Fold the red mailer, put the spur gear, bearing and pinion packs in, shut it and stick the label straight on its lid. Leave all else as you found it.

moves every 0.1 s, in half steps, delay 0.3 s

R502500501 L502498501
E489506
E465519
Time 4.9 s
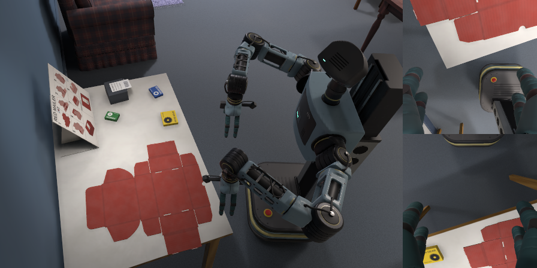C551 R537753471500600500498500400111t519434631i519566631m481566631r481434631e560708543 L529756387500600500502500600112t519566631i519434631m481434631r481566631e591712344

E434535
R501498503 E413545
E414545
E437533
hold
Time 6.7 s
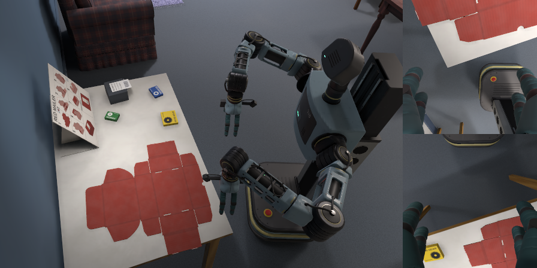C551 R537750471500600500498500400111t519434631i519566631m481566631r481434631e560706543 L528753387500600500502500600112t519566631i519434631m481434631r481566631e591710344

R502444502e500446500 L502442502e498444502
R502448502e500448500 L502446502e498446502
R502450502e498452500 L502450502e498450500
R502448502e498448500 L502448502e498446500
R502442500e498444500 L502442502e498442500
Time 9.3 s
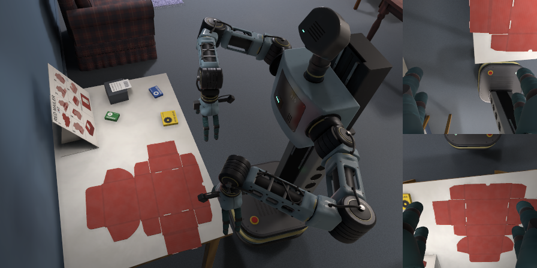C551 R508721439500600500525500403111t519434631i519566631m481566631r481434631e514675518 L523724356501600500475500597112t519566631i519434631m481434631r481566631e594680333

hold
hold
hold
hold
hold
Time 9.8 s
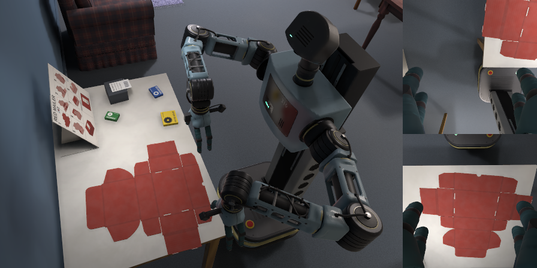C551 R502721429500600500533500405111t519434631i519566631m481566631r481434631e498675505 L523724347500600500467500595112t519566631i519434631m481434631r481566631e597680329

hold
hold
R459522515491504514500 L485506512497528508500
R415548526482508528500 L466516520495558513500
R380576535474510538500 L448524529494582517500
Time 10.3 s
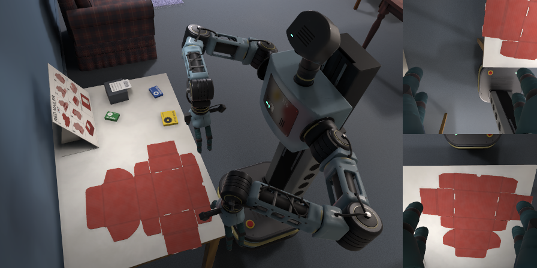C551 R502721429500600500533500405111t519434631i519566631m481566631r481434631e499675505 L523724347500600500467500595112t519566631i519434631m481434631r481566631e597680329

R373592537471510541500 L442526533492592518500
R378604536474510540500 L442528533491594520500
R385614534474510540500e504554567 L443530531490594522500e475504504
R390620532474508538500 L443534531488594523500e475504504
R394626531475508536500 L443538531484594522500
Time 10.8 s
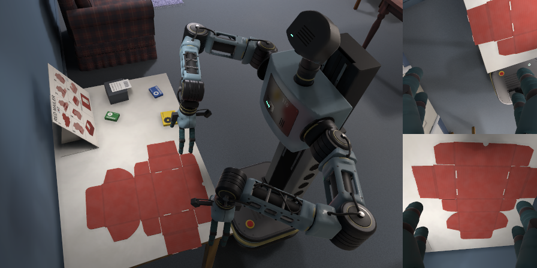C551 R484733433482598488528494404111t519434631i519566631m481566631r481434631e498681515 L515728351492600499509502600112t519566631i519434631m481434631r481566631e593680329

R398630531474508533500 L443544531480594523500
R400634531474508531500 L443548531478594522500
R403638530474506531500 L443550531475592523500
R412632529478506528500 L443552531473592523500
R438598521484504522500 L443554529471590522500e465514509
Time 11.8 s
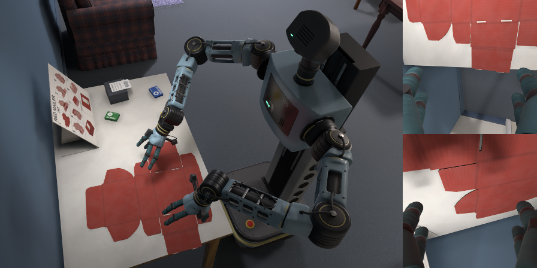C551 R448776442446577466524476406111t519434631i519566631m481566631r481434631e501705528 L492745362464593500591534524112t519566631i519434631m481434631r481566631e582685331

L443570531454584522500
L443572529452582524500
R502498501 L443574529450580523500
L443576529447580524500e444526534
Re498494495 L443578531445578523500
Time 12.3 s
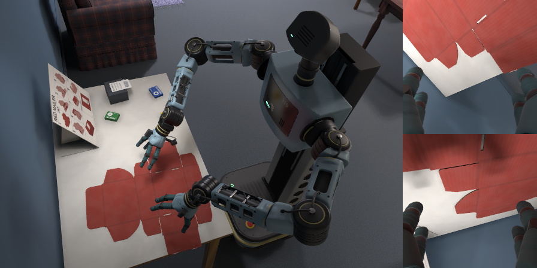C551 R447777442445576466525476406111t519434631i519566631m481566631r481434631e501706528 L479759368450587501577545454112t519566631i519434631m481434631r481566631e573689334

L446572528448574522500
L461552520463554517500
L479530512
hold
L500502500497504503500
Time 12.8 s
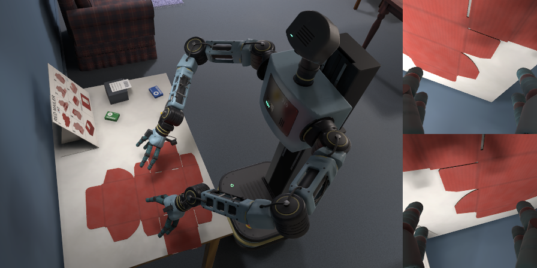C551 R447777442445576466525476406111t519434631i519566631m481566631r481434631e501706528 L467774374438578502534529411112t519566631i519434631m481434631r481566631e562694341

hold
hold
hold
hold
hold
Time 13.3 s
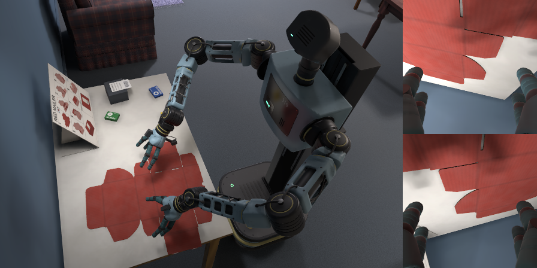C551 R447777442445576466525476406111t519434631i519566631m481566631r481434631e501705528 L465777375435576503524524406112t519566631i519434631m481434631r481566631e560696343

hold
R502498501
hold
L504498501
hold
R502498501
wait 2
R497536497 L494538494
R493572496500502500500 L489572490
R496582494 L489582490500502500500
R499566496 L496564494
R510540497 L506540502
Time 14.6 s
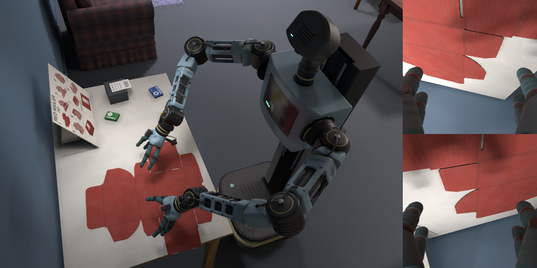C551 R447777442445576466525476406111t519434631i519566631m481566631r481434631e501706528 L465777375435576503524524406112t519566631i519434631m481434631r481566631e560697343

R522524499 L516524510
R539512505 L532514517500498500500
R556506511499498502500 L550508521
R573504521500496500500 L566504525500496500500
R585504525498494499500e515502543 L577504529500496500500
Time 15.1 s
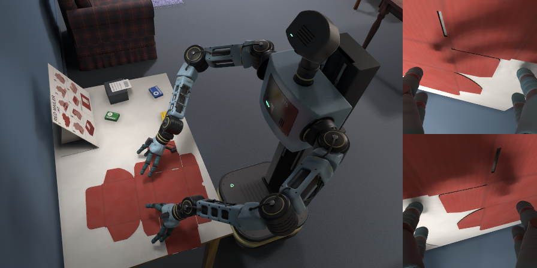C551 R447790441445577466524476406111t519434631i519566631m481566631r481434631e502712524 L464789374435576504524524406112t519566631i519434631m481434631r481566631e558704346

R590502529498494499500t502500500 L585502529502494501500
R591502529498494499500 L587502530502494501500t502500500
R591502529499494497500t503500500 L589502531503494499500
R591504529499494497500 L589502531503494499500t502499500
R591504529 L590502529503494499500e541510480
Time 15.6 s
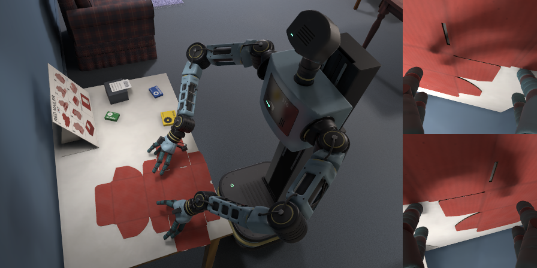C551 R460790445445576465527477407111t517434631i519566631m481566631r481434631e504713531 L476790378435576501526523406112t517566631i519434631m481434631r481566631e565707341

R587504530499496497500 L590502529502494501500t502499500e540510482
R564504522t503501500 L590502529502494501500e539510484
R538504513 L585502529502494501500t502500501e536512487
R517502506496500499500 L562502521
Rt503501501 L538502513
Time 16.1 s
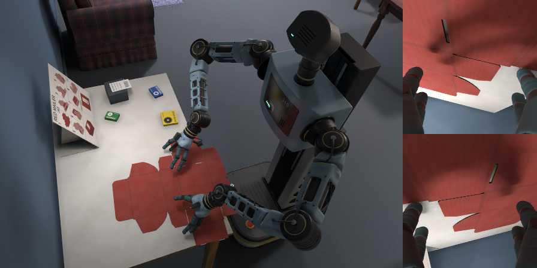C551 R478790450447576463531477408111t518433631i519566631m481566631r481434631e508714539 L493790384436576499529523407112t518566631i519434631m481434631r481566631e574709337

Lt502499500
hold
hold
R502504501
R504500499 L499500497504500499500t501493500i500506500m500506500r500494500
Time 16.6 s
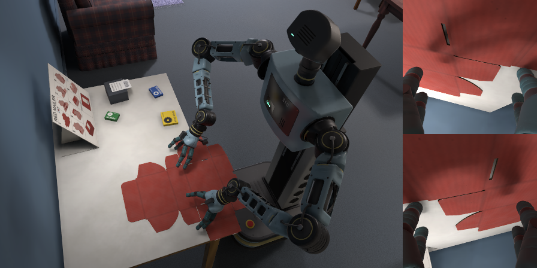C551 R482790452447576463532477408111t518434631i519566631m481566631r481434631e510714541 L504790387435576497531523408112t518566631i519434631m481434631r481566631e578711335

R514474496501502498500 L482488479509500499500t500488500i500512500m500512500r500488500
R529450491503502499500 L464476458516502501500t500487500i500512500m500512500r500488500
R562450481508502503500t501501500e486496478 L457476447527504503500t500488500i500511500m500511500r500489500
R597470470513500505500t498500500e481518451 L463482449537508504500t500488500i500511500m500511500r500489500
R625492463517500506500e480542423 L470492458543508504500t500488500i500511500m500511500r500489500
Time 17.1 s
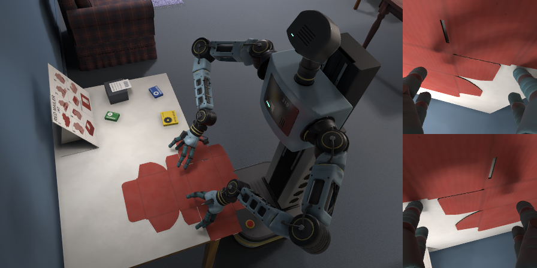C551 R483789452447577463532477408111t520434632i519566631m481566631r481434631e510714541 L503790386436577499531524408101t519558631i519441631m481441631r481559632e579710335

R636502460519500507500e485558404 L473498461547508506500t500488500i500511500m500511500r500489500
R641508460519500507500e492568387 L473500463547508506500t500488500i500511500m500511500r500489500
R641508460519500507500 L473502463547508506500t500495500i500511500m500511500r500489500
R638512461517500506500 L473500463547508506500t500495500i500504500m500504500r500496500
R629516462517500506500 L471500461547508506500t500497500i500505500m500505500r500495500
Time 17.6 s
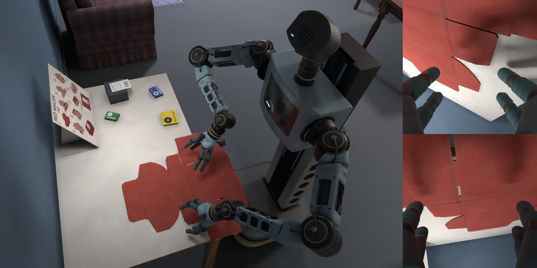C551 R503784446445578471532487406111t519434632i519566631m481566631r481434631e507718532 L496787378435573521526548416068t519540631i519457631m481457631r481543631e585705331

R596528474 L471498461547508506500i500504499m500504499r500496499
R558538484508500503500 L471498462547508506500t500489498i500518497m500518497r500482497e448506522
R527544495 L472500465547508506500t500495499i500507499m500507499r500493499e462528523
R509544499 L477502469543508504500t500501500i500499500m500499500r500501500e471548522
R502542501500500500500 L486502478531506502500
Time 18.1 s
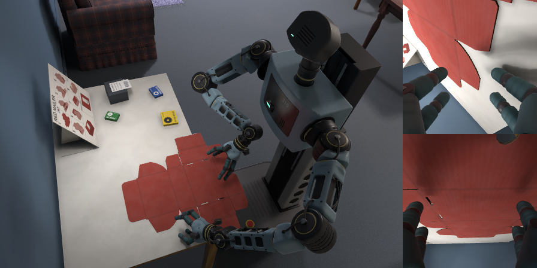C551 R527788438442579479532499405111t519434632i519566631m481566631r481434631e510733509 L490788370434560546520573435052t519533631i519466631m481466631r481534631e578699333

R499538502 L493500489518504502500
R499526502
hold
L502500501
Rt500500499
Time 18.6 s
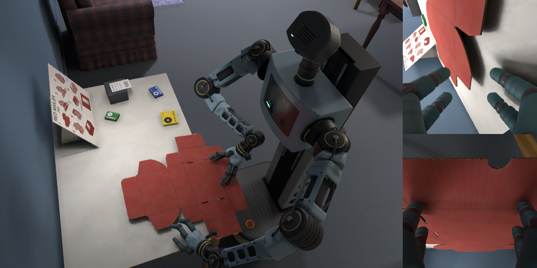C551 R529796438441579480532500405111t519434631i519566631m481566631r481434631e513737506 L486788366435545561516587453048t519532631i519468631m481468631r481532631e572705336

hold
hold
hold
hold
L501498504
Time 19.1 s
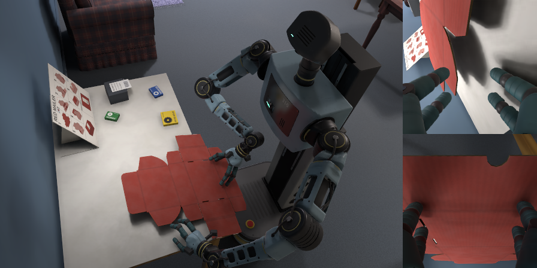C551 R529797438442579480532500405111t519434631i519566631m481566631r481434631e513737506 L486788365435545562516587453049t519533631i519467631m481467631r481533631e572705337

hold
Rt500500501
hold
hold
hold
L501494511503506510500
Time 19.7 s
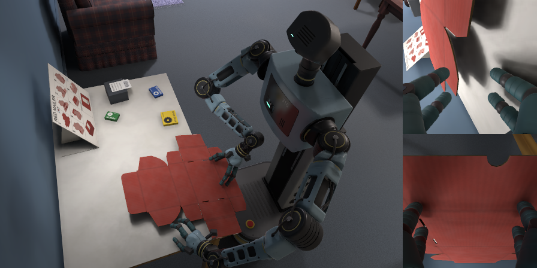C551 R529797438442579480532500405111t519434631i519566631m481566631r481434631e513737506 L486788366435545561516587453049t519533631i519467631m481467631r481533631e572705337

L502490518507512522500e507536504
L502486526512518532500e509552510
L502486532514520534500e507558515
L495488545512520527500e493550521
L488492559509518518500
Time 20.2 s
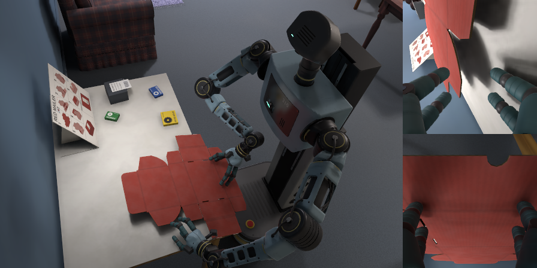C551 R529797438442579480532500405111t518434631i519566631m481566631r481434631e513737506 L486787367435540565509589454049t519533631i519467631m481467631r481533631e572707337

L480496569508516509500
L476498574506514502500
L476500574507512498500
Rt500500499 L475498572505510498500
R502490501 L482498553503508499500
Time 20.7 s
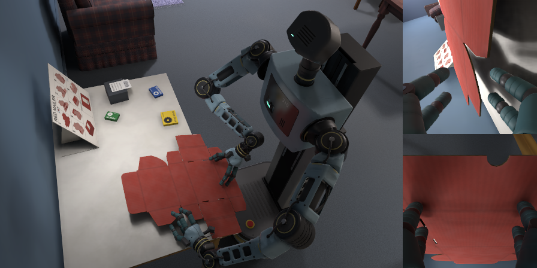C551 R529797438442579480532500405111t518434631i519566631m481566631r481434631e513737506 L484785376438526574491591461049t519533631i519467631m481467631r481533631e571715340

R503476499
R501454498500502500500e488486492 L498498512500502500500
R492440493501502498500
R459442477504502489500t500500501 L501498503
R423454461507500479500
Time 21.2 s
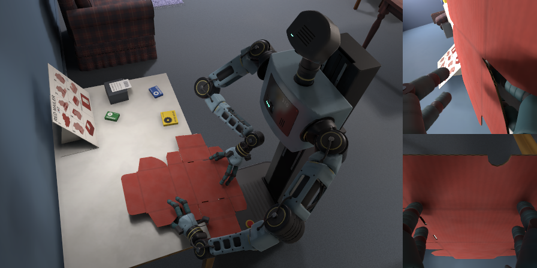C551 R529796438442579480532500405111t518434631i519566631m481566631r481434631e513737506 L480785388444524579489593464049t519533631i519467631m481467631r481533631e565718345

R390470445510500470500
R381482440510500465500
R401500449508500471500
R432516464505500480500
R462530481501500490500
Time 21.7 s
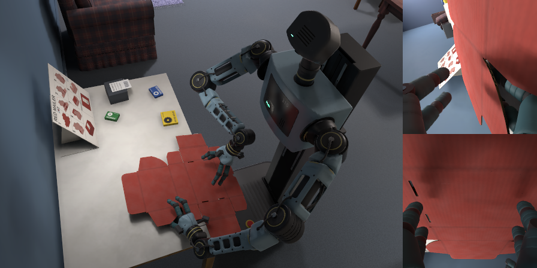C551 R517787431451586485531501405111t518434631i519566631m481566631r481434631e508731506 L480785388444524579489593464049t519533631i519467631m481467631r481534631e565718345

R484538492
R494542498
R499540502e505508498 Lr500499500
R501528503
hold
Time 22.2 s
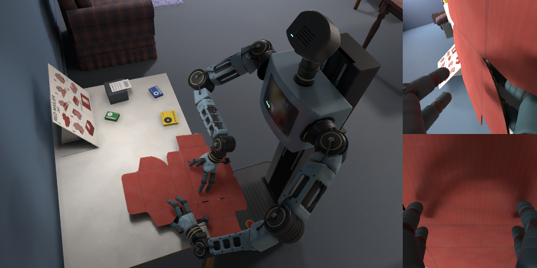C551 R506791425461591488531500405111t518434631i519566631m481566631r481434631e507728505 L480785388444524579489593464049t519533631i519467631m481467631r481534631e565718345

Rt501501500 Lr500497500
hold
hold
L509484505503512510500
L516470508506524519500t500498500r500496500
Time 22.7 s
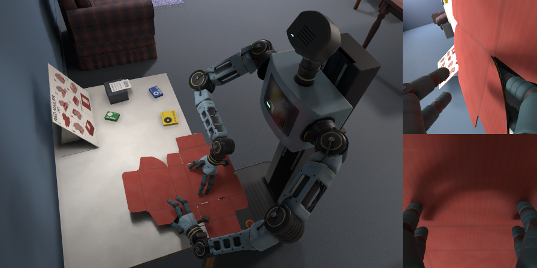C551 R506794425461591487531500405111t518433631i519566631m481566631r481434631e507729504 L480786388444524579489593464051t519534631i519467631m481467631r481535631e565718345

L525460508506534525500
L528456510504538527500t500498500i500501500m500501500r500497500
Rt502502501 L530456510499540527500t500494499i500507499m500507499r500494499
L533456514495540528500t500490498i500513498m500513498r500489498
Ri500499501 L537458517488538528500t500487498i500516497m500516497r500485497
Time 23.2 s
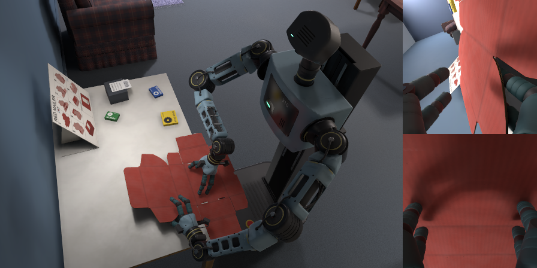C551 R506794425461591487531500405111t518433631i519566631m481566631r481434631e507729505 L482782389450518585479592468052t518535631i519467631m481467631r481534631e564719346

L540460518485536531500t500491499i500509499m500509499r500491499e493464489
Rt502502501 L542464519480528533500t500501501i500490502m500490502r500508501
L546468520477520536500t500504501r500512502
Rt502502501 L550472521474514538500t501504501
R501510503 L554476523474510540500
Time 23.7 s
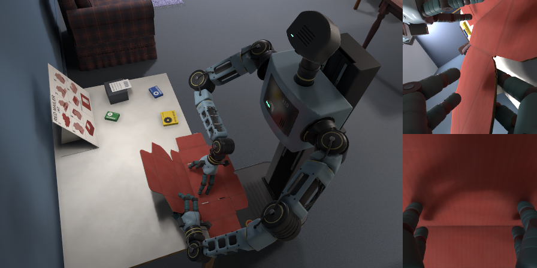C551 R506794425461591487531500405111t518433631i519567631m481566631r481434631e507729505 L490773392472515595451583472033t518530630i519481629m481481629r481521629e562715346

Rt502503500i500498500 L555480523474508540500t501497500
L555484523473508541500t500496500
L555488523474506540500t500495500
Rt502503501i500497501 L555494523472504539500t500494500
L557498524474504540500t500493499
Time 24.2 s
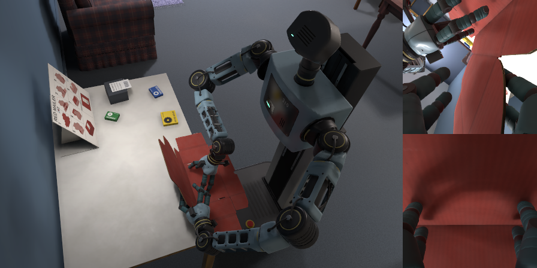C551 R506794425461591487532500405111t518434631i519567631m481566631r481434631e507729505 L499769395474525593429561464054t519537632i519468631m481468631r481532631e570706338

Rt502503502 L557502524473502541500t500493499
L555506523475502542500
Ri500496502 L550508521478500539500t500495499
L522504510492500516500
L491496497505500491500t500495500e482496504
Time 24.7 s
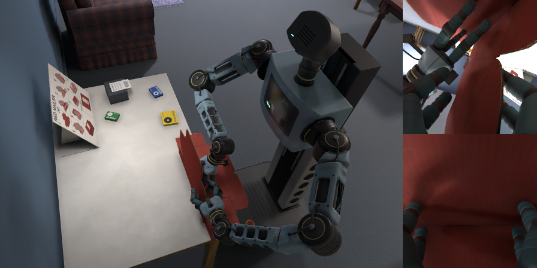C551 R506794425461591487532500405111t519433630i519567630m481566631r481434631e507729505 L510769399468534588415532457050t519534631i519468631m481468631r481533631e582702331

Rt502504502 L462492487517502470500e444492515
Ri500496502 L449490482522502461500
L445494481525500458500t500498500
L445496481528498457500
Ri500495502 L445500481528496457500
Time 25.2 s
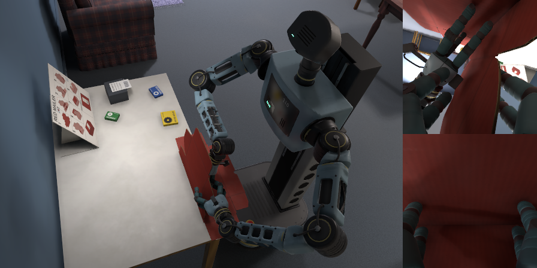C551 R506794425461591487532500405111t519433631i519567631m481566631r481434631e507729504 L512769400466535588414526457048t519531631i519467631m481467631r481533631e586702330

Rt502504501 L445504481527496459500t500500499
L445510481527494459500
L447516482527492459500t500501500
L450520481527490459500
L451522483527488459500t500501500
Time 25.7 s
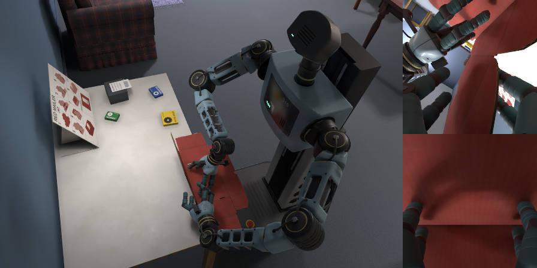C551 R506794425461591487532500405111t519434631i519567631m481566631r481434631e507729504 L500769396475526593427559465047t519531631i519467631m481467631r481533631e573704336

Ri500494502 L455526484524482462500
L458530486521476465500
L462534487517468468500
L467538484514462471500
Rt501505502 L476540471509458474500t500500501
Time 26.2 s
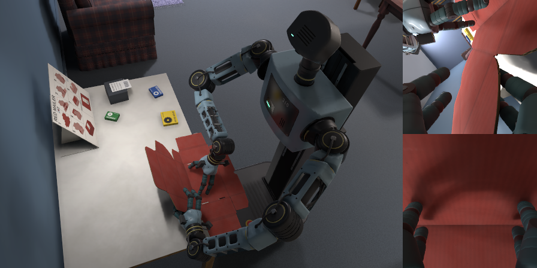C551 R506794425461591487532500405111t519434631i519567631m481566631r481434631e507729504 L490773392474516595449582473049t519533631i519467631m481467631r481533631e563713345

L487538453504456476500e531504479
L499536430497454478500e540492465
Ri500493502 L508534420495456479500e543486462
L509524436494468485500
hold
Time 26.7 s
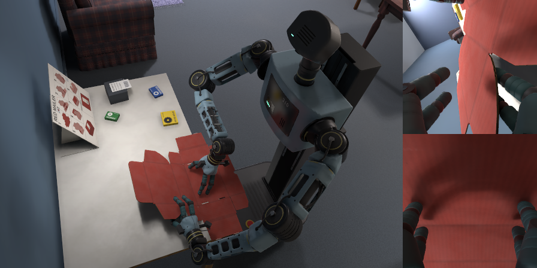C551 R506794425461591487532500405111t519434631i519567631m481566631r481434631e507729504 L485780386454515587473591470049t519533631i519467631m481467631r481533631e564718347

hold
hold
Ri500493503
Rt502506502
L503500503496500499500t500495500i500504500m500504500r500495500
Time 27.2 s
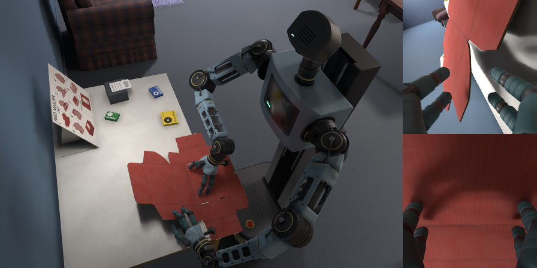C551 R506794425461591487531500405111t518433631i519567630m481566631r481434631e507729504 L485784376441522578486592464049t519533632i519467631m481467631r481533631e570716341

L514506509487506494500t500491498i500513497m500513497r500487498
Ri500492503 L526512517475514485500t500496500i500504500m500504500r500496500
L538516526467520478500t500489497i500516496m500516496r500484496e505458480
L543518528462522476500t500502501i500497501m500497501r500503501e507454479
L545518528458524475500e508456482
L545510528460524476500e505454485
L546480533470518483500t500502500e522446478
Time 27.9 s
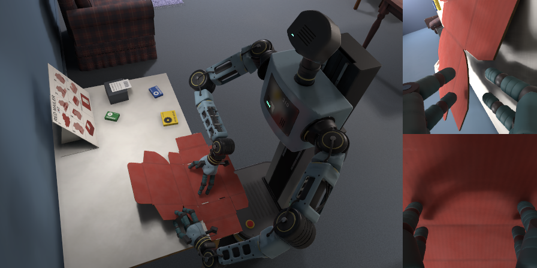C551 R506794425461591487532500405111t519434631i519567631m481566631r481434631e507729504 L489786378447533578489589456034t519526631i519476630m481476630r481524630e570712339

Ri500491503 L546448537482510490500e539446471
L540428556e536450474
L526430577e522458484
Rt501506502 L503450596
L481478604
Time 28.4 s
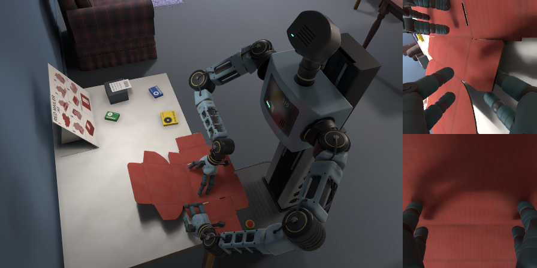C551 R506794425461591487532500405111t519434631i519567631m481566631r481434631e507729504 L498786384463557574494577437040t519528631i519472631m481472631r481527631e574702335

Rt501507502 L460512598
L452532577
L482514528
L521484471
L545474418r500499500
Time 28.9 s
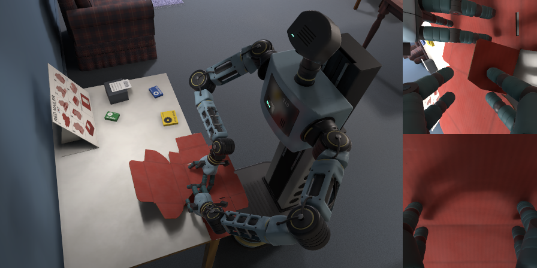C551 R506794425461591487532500405111t519434631i519566631m481566631r481434631e507729504 L498778400464558573494577436040t519528631i519472631m481472631r481530631e572698335

L553484389
Ri500491504 L568494390503500497500
L587500407506500494500e600506467
L612506445510498489500e612512471
Ri500490503 L631514482512498485500e613516478
